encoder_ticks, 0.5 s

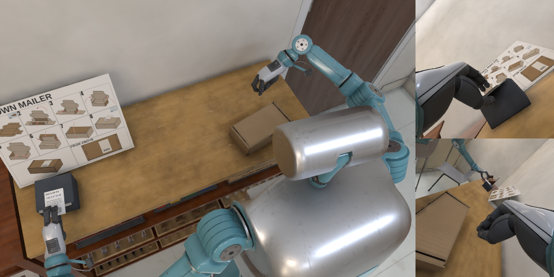R joints 71 37 -50 75 105 -80 -62, 550 -159 940, 0 21 -98, -1 98 21, 0, tips 13 40 123, 22 48 125, 4 49 125. L joints 170 135 -145 57 161 -58 -114, 409 646 877, 88 -7 -46, -46 4 -89, 24, tips 15 -27 124, 21 -66 125, 4 -66 126. Torso joints 265. Base. Camera -87 377 1964, 45 -23 -87, -41 -91 3
2853,2465,1477,2902,3245,1138,1338,0,13,40,123,22,48,125,4,49,125,3978,3582,403,2702,3886,1385,746,24,15,-27,124,21,-66,125,4,-66,126,265,0,0,2048

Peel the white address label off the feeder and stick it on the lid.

2852,2465,1477,2902,3245,1139,1337,0,14,43,123,22,50,125,5,49,125,3979,3574,384,2700,3907,1391,733,24,15,-27,124,21,-67,125,4,-66,126,266,0,0,2048
